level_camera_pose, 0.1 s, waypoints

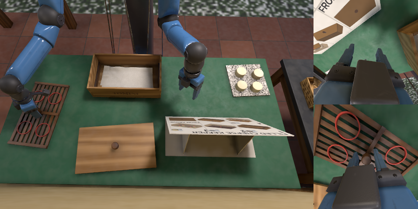R -586 811 308, -17 98 -11, -54 0 84, 46. L 150 714 370, 4 99 -17, -71 15 69, 68. Base. Camera 847, 1 92 39, 100 -1 0
R353703327483598489446500584046 L538679342504599483429515569068 B500500500

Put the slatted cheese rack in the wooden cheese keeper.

R354704327482598489446500584046 L538678343504598483429515569068
